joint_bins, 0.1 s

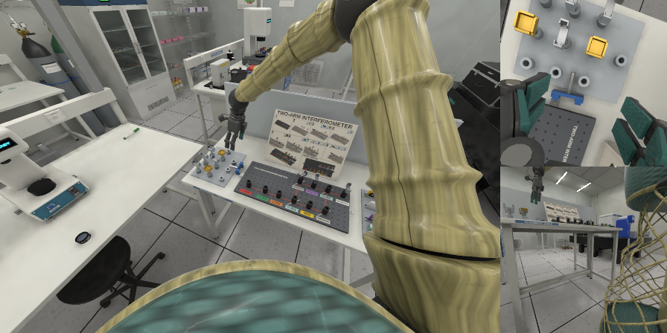R joints 129 6 28 89 -28 -41 -28, 833 -10 1038, 8 15 -99, 87 -49 0, 89. Torso joints 707. Base. Camera 131 -10 1557, 70 -8 -71, -12 -99 0

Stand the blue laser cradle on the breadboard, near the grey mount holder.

127 137 130 138 126 144 123 242 128 128 128 128
